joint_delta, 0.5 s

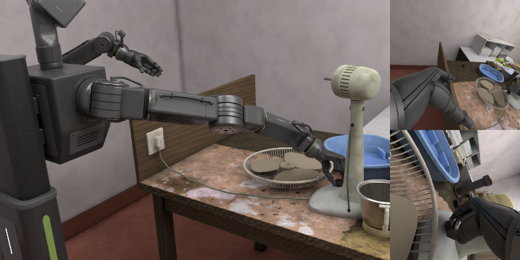R joints 75 40 -113 32 52 -51 67, 604 -601 49, -18 -37 -91, 65 -74 17, 16, tips 10 23 104, 18 52 106, 4 51 104, -9 36 47, -19 35 42. L joints 76 54 -56 115 84 -61 84, 514 86 375, -9 -79 -60, -98 -2 17, 81, tips 13 10 103, 18 -89 104, 3 -89 105, -11 -90 102, -24 -88 86. Torso joints 638. Camera -593 -1039 646, 73 61 -31, 62 -78 -7

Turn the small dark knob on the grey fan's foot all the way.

R497495501491501504501485t515531486i499483493m500491496r500500500l501499501 L500499500499500500499500
